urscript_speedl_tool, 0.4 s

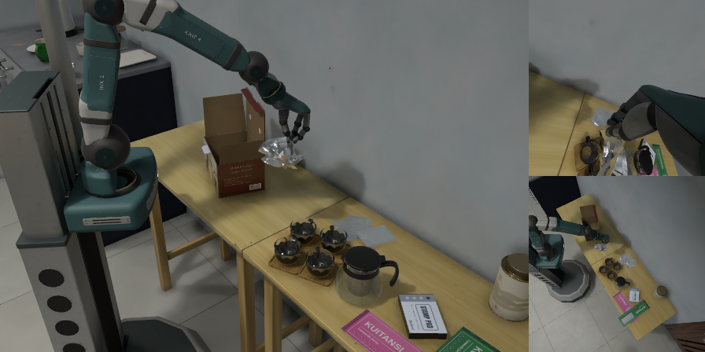R 72 621 1194, -2 100 -1, 97 2 24, 0, tips 13 35 126, 20 49 125, 5 49 125. Base. Camera 923, 0 53 85, 100 1 0

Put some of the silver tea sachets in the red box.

speedl(in_tool([0.159, -0.159, -0.062, 0.04, -0.01, -0.39]), a=5)
rq_move(255)
set_thumb([0.000, 0.000, 0.000])
set_index([0.000, 0.000, 0.000])
set_middle([0.000, 0.000, 0.000])
set_base([0.000, 0.000, 0.000])
